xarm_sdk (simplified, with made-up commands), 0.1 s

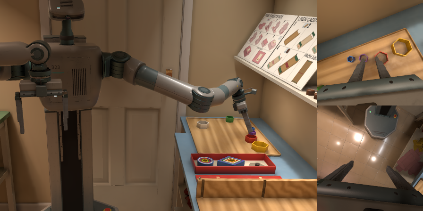R 510 -114 274, 0 0 -100, 0 100 0, 128. L 208 933 62, 18 36 -91, 87 -49 -2, 40. Base. Camera 1619 -95 694, -90 32 -30, 32 95 4
right.set_servo_cartesian([509.7, -114.2, 274.2, 180.0, -0.1, 180.0])
right.set_gripper_position(850)
left.set_servo_cartesian([208.4, 933.0, 62.5, -178.9, -24.0, 60.2])
left.set_gripper_position(267)
base.move(0.0, 0.0, 0.0)

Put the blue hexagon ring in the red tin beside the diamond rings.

right.set_servo_cartesian([509.6, -114.3, 274.3, 180.0, -0.1, 180.0])
left.set_servo_cartesian([161.7, 978.5, 63.5, -179.6, -28.3, 64.1])
